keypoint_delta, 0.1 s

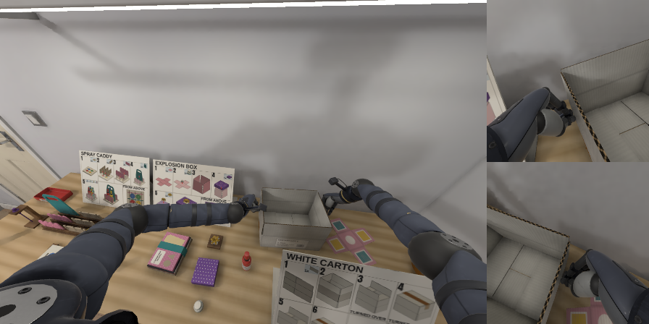R 360 660 441, -43 83 -36, 6 42 90, 0, tips 12 50 121, 21 47 124, 3 54 125, -13 51 121, -27 53 109. L 65 661 458, 41 91 10, -6 14 -99, 0, tips 13 -49 121, 21 -47 124, 5 -50 125, -13 -51 122, -28 -53 110. Base. Camera 1568, 0 63 78, 100 0 0

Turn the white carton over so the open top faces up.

R509493497502501500502501501t508528482i498484491m501490495r500500500l500500500 L491492498496502500496502500t506473484i497515491m500509495r500500500 B500500500
